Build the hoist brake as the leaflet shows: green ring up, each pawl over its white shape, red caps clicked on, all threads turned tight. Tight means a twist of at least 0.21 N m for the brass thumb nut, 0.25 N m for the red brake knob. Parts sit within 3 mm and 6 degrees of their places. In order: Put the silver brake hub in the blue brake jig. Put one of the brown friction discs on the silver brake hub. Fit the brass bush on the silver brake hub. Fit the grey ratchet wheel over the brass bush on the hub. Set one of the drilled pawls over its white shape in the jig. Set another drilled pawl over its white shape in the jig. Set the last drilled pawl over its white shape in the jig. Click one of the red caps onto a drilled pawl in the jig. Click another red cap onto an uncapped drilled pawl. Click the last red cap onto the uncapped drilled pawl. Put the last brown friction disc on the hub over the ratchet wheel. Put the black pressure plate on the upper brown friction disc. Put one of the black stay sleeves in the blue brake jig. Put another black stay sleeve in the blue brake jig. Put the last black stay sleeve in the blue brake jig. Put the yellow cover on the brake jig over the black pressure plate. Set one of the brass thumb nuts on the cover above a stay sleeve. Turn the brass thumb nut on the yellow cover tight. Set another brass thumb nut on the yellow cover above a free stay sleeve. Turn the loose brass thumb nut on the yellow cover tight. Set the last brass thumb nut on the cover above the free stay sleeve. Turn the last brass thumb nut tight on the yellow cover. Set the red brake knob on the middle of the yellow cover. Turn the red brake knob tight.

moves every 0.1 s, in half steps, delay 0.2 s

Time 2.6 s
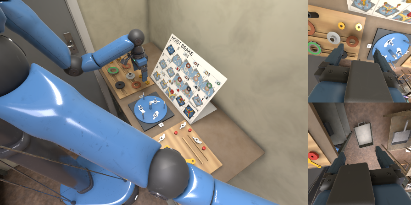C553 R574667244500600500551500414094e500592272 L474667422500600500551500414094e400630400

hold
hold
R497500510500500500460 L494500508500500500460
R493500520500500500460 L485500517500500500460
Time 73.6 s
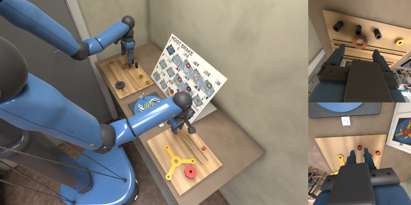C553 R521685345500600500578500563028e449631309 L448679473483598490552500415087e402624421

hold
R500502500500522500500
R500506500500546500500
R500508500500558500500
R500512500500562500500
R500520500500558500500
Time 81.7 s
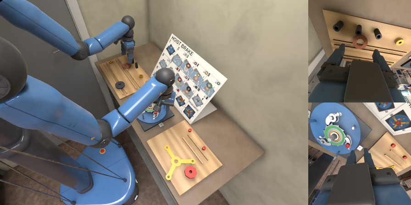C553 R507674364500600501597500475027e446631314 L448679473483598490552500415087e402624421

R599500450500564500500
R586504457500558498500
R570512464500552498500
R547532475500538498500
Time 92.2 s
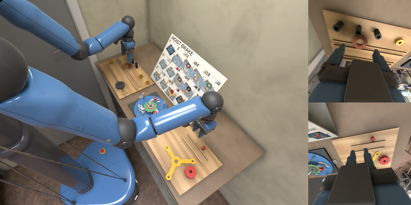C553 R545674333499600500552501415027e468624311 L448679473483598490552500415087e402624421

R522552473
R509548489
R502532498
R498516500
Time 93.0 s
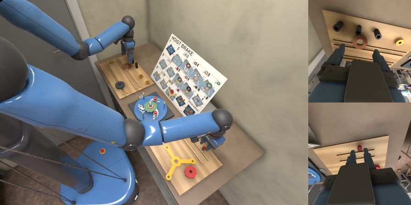C553 R552685324500600500552500415027e474621308 L448679473483598490552500415087e402624421

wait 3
R500510500
R500522500
R500530500
R500532500
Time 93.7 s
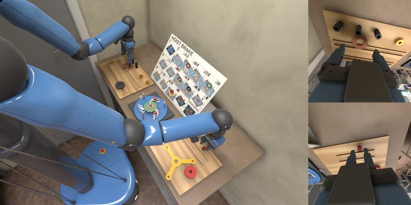C553 R552686324500600500552500415027e475621308 L448679473483598490552500415087e402624421

R500526500
R500516500
hold
hold
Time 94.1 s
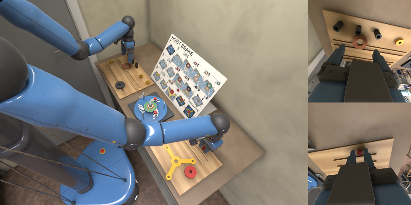C553 R552693324500600500552500415027e475621308 L448679473483598490552500415087e402624421

hold
R500500498500500500480
hold
R500500500
hold
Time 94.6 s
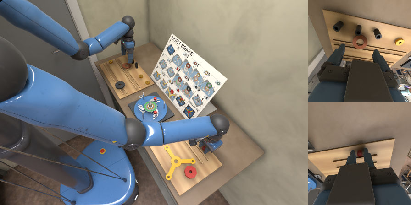C553 R552694324500600500552500415027e476620308 L448679473483598490552500415087e402624421

hold
hold
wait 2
R500478500
R498450500
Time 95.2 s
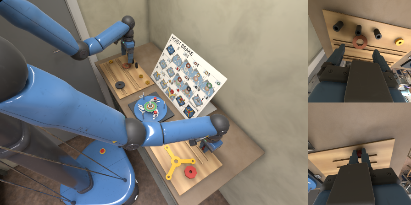C553 R553694324500600500552500415015e476620308 L448679473483598490552500415087e402624421

R492420504
R483404513
R462426528
R440462543
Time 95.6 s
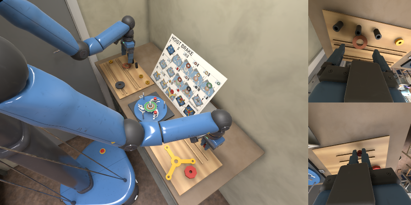C553 R552683325500600500552500415015e474622308 L448679473483598490552500415087e402624421

R419486559
R406496570
R400500574
R398500576
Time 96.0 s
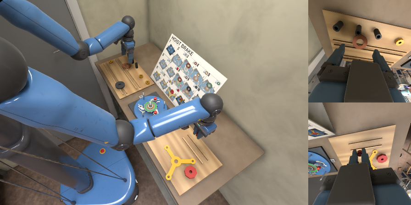C553 R540672334500600500552500415015e464626310 L448679473483598490552500415087e402624421

R396502576
R398502576
R398500574
R398500576
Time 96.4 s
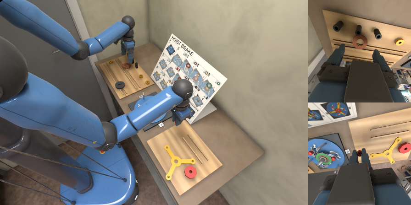C553 R517672350501600499552499415015e450631311 L448679473483598490552500415087e402624421

R398502576
R398502576
R406500570
R419504561
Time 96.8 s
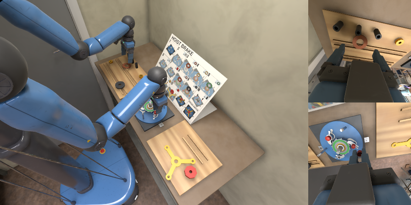C553 R495672367500600499552499415015e441632311 L448679473483598490552500415087e402624421

R443520545
R464536528
R483538513
R496534504
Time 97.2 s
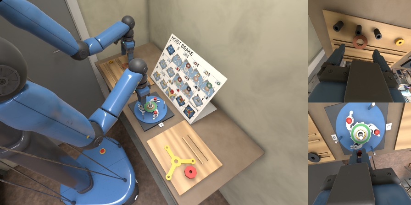C553 R477674380500600499552499415015e437633313 L448679473483598490552500415087e402624421

R500520500
hold
R500500500
hold
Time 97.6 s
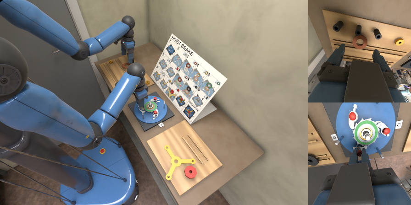C553 R475681381500600500552500415015e436633312 L448679473483598490552500415087e402624421

hold
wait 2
R500506500
R500514500
R500516500
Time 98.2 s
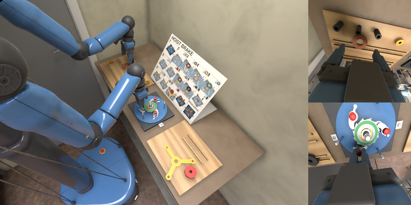C553 R475682381500600500552500415015e436633312 L448679473483598490552500415087e402624421

R500514500
hold
R500502500
R500500500
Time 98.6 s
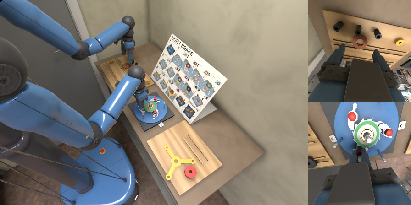C553 R475685382500600500552500415015e436633312 L448679473483598490552500415087e402624421

hold
R500500500
R500508500
R500516500
R500522500
R500528498
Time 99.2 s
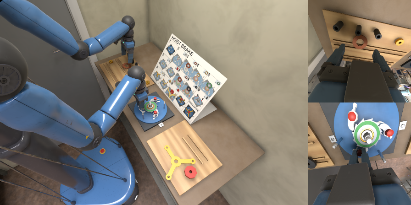C553 R475685382500600500552500415015e436633312 L448679473483598490552500415087e402624421

hold
hold
R500518500
R500508500
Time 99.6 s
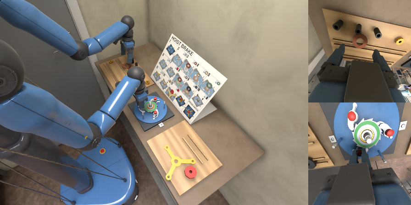C553 R475686381501600501552500415015e436633312 L447678473484598491552500415087e402624421

R500502500
R500496500
hold
hold
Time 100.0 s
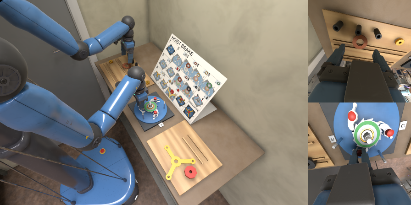C553 R475686382500600500552500415015e436633312 L448679473483598490552500415087e402624421

R500498500
hold
hold
hold
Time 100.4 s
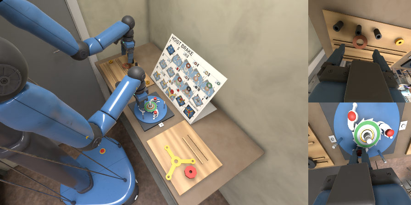C553 R475686382500600500552500415015e436633312 L448679473483598490552500415087e402624421

R500500500500500500500
hold
hold
hold
R500500500500500500510 L500502500500500500484
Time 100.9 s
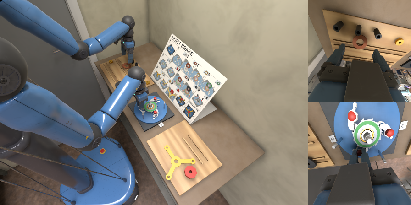C553 R475686382500600501552501415015e436633312 L448679473483598490552500415087e402624421

R500500500500500500508 L496516496
L492532492
L492548492500500498500
L496554494
L496546496
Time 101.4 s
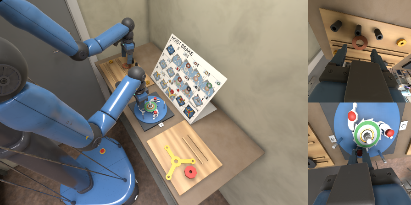C553 R475686382499600501552501415025e436633312 L447682472483598490552500415071e401625421

L496532498
L498516498
hold
hold
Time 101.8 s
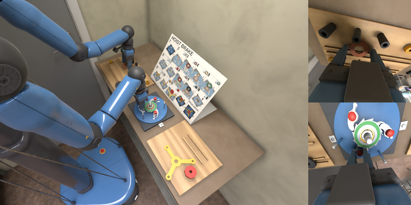C553 R475686382500600501552501415023e436633312 L446692472484598490552500415071e401625420

hold
L498498500500500500479
hold
L500500500
hold
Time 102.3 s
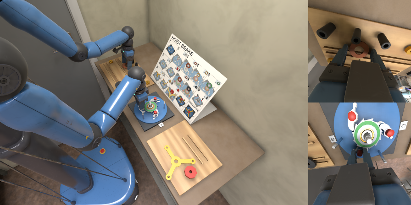C553 R475686382500600501552501415023e436633312 L446693471484598490552500415071e400625420

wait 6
L500500502
hold
hold
hold
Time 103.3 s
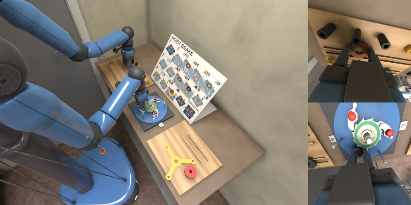C553 R475686382500600501552501415023e436633312 L446693472484598490552500414059e401625420

R500480500498502498507 L502480500
R500458496498500498500 L502456500500498500500
R505446488500494500500 L506426494500496500500
R515446475500488500500 L509408481502494500500
R527466452500476500500 L520428459504490498500
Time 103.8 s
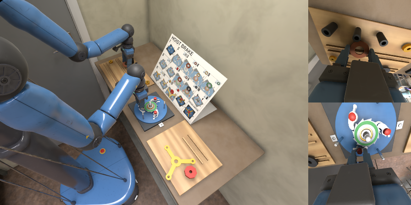C553 R475681381500600500552500415023e436633312 L446688472484598490552500415059e400625420

R540488430500464500500 L530462434504486498500
R551498413500452500500 L541486411504484498500
R557500407500442500500 L548496397504484496500
R558500402498434500500 L550500389504482496500
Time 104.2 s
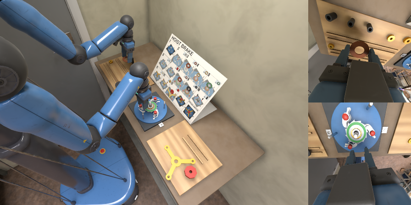C553 R481674371500600500566500425030e435633308 L450674463486599492559501419059e400627415

R560500400498430500500 L550500387504482494500
R558500402500428498500 L552500389504482494500
R558502400500428498500 L552502389504480494500
R560500400498430498500 L552500389504480494500
